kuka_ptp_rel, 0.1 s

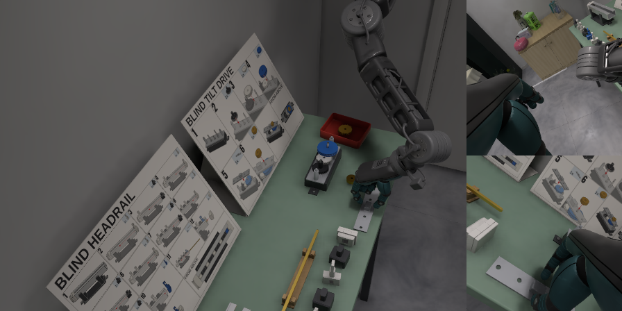R joints 56 25 -78 60 39 -99 137, 583 -296 847, 1 0 -100, -16 -99 0, 13, tips 15 27 124, 15 66 125, 7 44 74, -10 40 66. L joints 81 17 -84 113 46 -98 91, 457 -51 1116, 0 0 -100, -100 0 0, 96, tips 15 12 123, 21 -106 124, 4 -106 125, -13 -107 122. Torso joints 453. Camera 1472 -329 1796, -70 -24 -67, -25 96 -8

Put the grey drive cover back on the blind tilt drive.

R: PTP_REL {A1 -0.09, A2 -0.16, A3 -0.01, A4 -0.38, A5 -0.09, A6 0.25, A7 -0.07}
R: GRIP(6.8)
